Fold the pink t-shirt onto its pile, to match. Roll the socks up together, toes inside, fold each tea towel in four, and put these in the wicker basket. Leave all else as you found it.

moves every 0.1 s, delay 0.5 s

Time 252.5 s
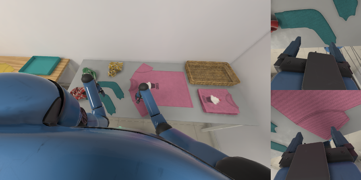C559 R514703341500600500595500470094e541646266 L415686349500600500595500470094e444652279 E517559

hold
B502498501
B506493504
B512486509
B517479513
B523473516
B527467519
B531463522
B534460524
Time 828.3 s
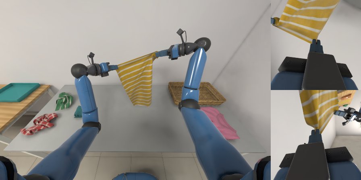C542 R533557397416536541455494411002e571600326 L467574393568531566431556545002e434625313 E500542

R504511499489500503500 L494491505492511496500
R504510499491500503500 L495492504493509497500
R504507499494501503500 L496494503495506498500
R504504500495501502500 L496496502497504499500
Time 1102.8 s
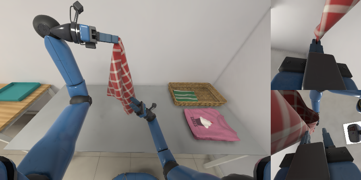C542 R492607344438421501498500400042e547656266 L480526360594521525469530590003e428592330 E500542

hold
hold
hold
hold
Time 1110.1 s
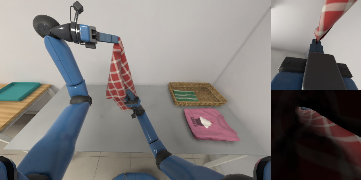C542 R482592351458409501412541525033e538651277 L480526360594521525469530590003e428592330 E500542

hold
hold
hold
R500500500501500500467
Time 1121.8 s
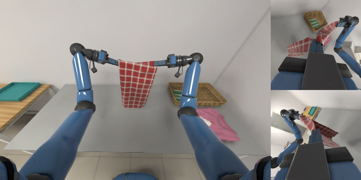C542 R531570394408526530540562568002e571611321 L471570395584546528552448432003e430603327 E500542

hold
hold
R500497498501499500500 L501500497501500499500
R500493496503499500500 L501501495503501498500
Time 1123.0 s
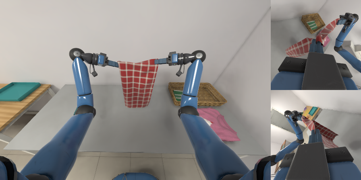C542 R531562390408525529538551577002e572608322 L472572389589535530544452424003e430611322 E500542

R495476486511497497500 L508504481507503490500
R494476485511497497500 L509503481507503490500
R493477485511496498500 L510503481507502489500
R492478485511496498500 L511503481506502489500
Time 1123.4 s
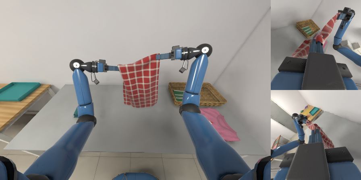C542 R530553384407524528535538585002e573605324 L475574382594519530535458416003e430623314 E500542

R491478485511497498500 L513502481506502489500
R491478485511497498500 L513501481506502488500
R491479485511496498500 L513500480505502487500
R490480484511496498500 L514499480503502487500
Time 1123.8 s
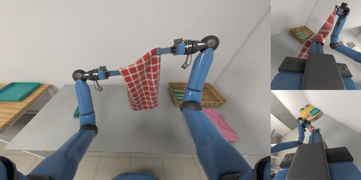C542 R527542377406523526531520593002e573600326 L479576373596499527525463411003e432634305 E500542

R490483486510497499500 L513499483503501489500
R491485488508498499500 L511499486502501491500
R493489491506498499500 L508499489501501493500
R496493495504499499500 L506500493501501495500
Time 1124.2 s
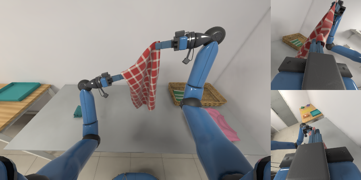C542 R523533372406522526527505596002e572595328 L484576366595482524517466408003e437643295 E500542

R498497497 L503500496
R499499499
hold
hold
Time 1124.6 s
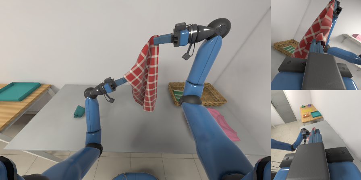C542 R519527366405521525524492597002e570591329 L489576359592467522511466406003e440648287 E500542

hold
hold
hold
hold
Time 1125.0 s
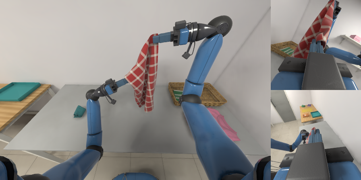C542 R519526366405521525524491597002e570591329 L490576359591466522510467406003e441648286 E500542

hold
hold
hold
hold
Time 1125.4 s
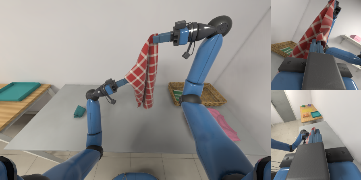C542 R519526366405521525524491597002e570591329 L490576359592466522510467406003e441648286 E500542

hold
hold
hold
hold
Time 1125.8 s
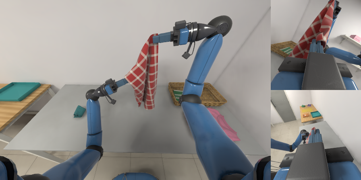C542 R519526366405521525524491597002e570591329 L490576359592466522510467406003e441648286 E500542

hold
hold
hold
hold
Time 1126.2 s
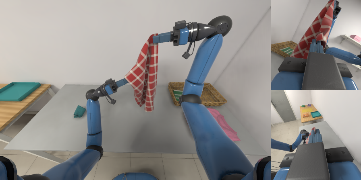C542 R519526366405521525524491597002e570591329 L490576359592466522510467406003e441648286 E500542

hold
hold
hold
hold
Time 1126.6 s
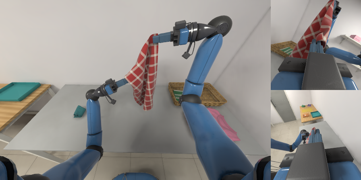C542 R519526366405521525524491597002e570591329 L490576359592466522510467406003e441648286 E500542

hold
hold
hold
hold
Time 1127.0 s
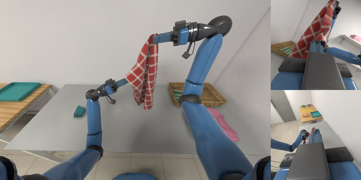C542 R519526366405521525524491597002e570591329 L490576359592466522510467406003e441648286 E500542

hold
hold
hold
hold
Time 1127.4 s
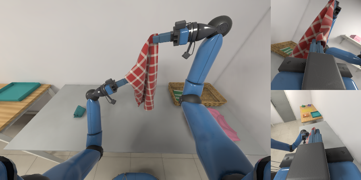C542 R519526366405521525524491597002e570591329 L490576359592466522510467406003e441648286 E500542

hold
hold
hold
hold
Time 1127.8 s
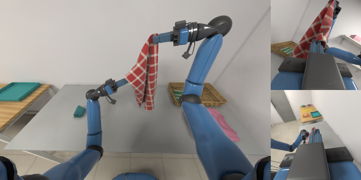C542 R519526366405521525524491597002e570591329 L490576359592466522510467406003e441648286 E500542

hold
hold
hold
hold
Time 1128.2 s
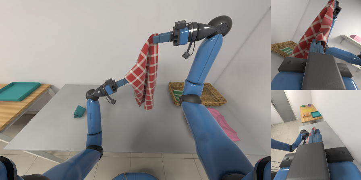C542 R519526366405521525524491597002e570591329 L490576359592466522510467406003e441648286 E500542

hold
hold
hold
hold
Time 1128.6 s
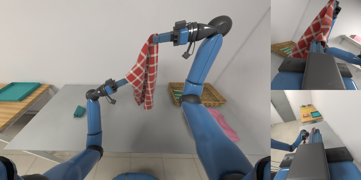C542 R519526366405521525524491597002e570591329 L490576359592466522510467406003e441648286 E500542

hold
hold
hold
hold
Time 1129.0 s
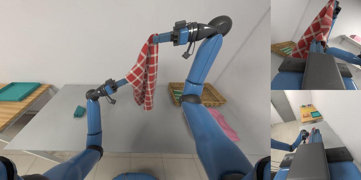C542 R519526366405521525524491597002e570591329 L490576359592466522510467406003e441648286 E500542

hold
hold
hold
hold
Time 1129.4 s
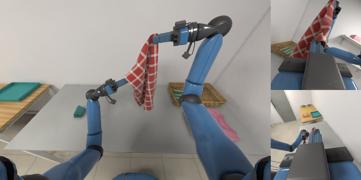C542 R519526366405521525524491597002e570591329 L490576359592466522510467406003e441648286 E500542

hold
hold
hold
hold
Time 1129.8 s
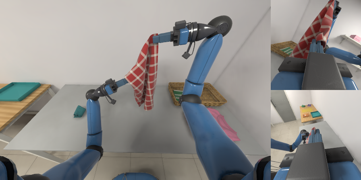C542 R519526366405521525524491597002e570591329 L490576359592466522510467406003e441648286 E500542

hold
L500500500501500500533
hold
hold
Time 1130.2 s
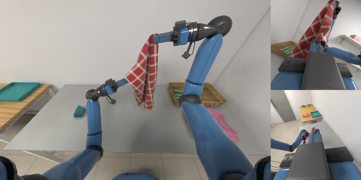C542 R519526366405521525524491597002e570591329 L490576359592466522510467406003e441648286 E500542

hold
L500499499
hold
hold
hold
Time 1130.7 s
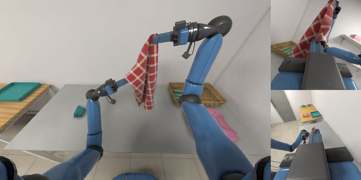C542 R519526366405521525524491597002e570591329 L490576359592466522510467406003e441648286 E500542

hold
hold
hold
L498500499499500500500
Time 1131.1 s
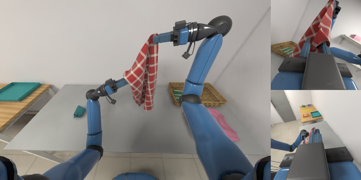C542 R519526366405521525524491597002e570591329 L490576359592466522510467406036e441648286 E500542

L495502498499501500500
L489504497499501500500
L484506496498501499500
L480508495497502498500
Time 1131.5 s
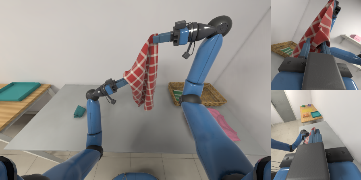C542 R519526366405521525524491597002e570591329 L490576359592466521510467406036e441648286 E500542

L477509494495504497500
L478511494493505495500
L480514496491506494500
L482515497490507494500
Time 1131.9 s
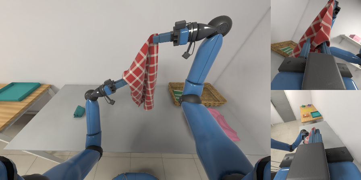C542 R519526366405521525524491597002e570591329 L486577358592466521509466406036e439649284 E500542

L484515499488508493500
L487516500488508492500
L488516500488508492500
L490516500488509493500
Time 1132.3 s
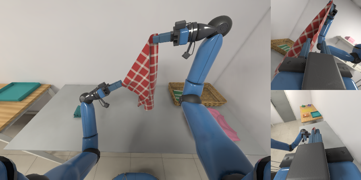C542 R519526366405521525524491597002e570591329 L476583355591462518499455410036e437651280 E500542

L491517500488509493500
L493516501489507494500
L496514501491506494500
L498511501493505495500
